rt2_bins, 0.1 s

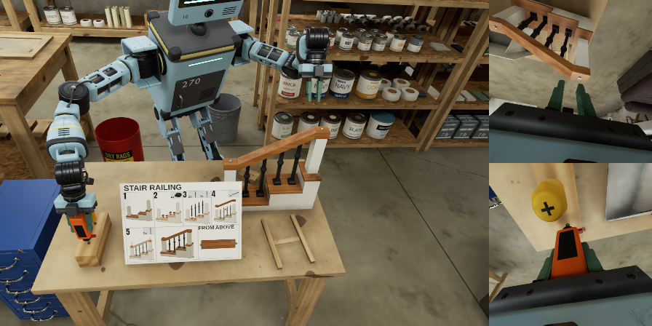R 518 -693 164, 23 -14 -96, 50 87 0, 42. L 664 160 486, 41 -23 -88, 49 87 0, 24. Base. Camera 1331 -678 1058, -58 47 -66, 58 81 7

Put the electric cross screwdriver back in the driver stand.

0 128 128 128 128 128 128 116 128 128 128 128 128 128 200 128 128 128
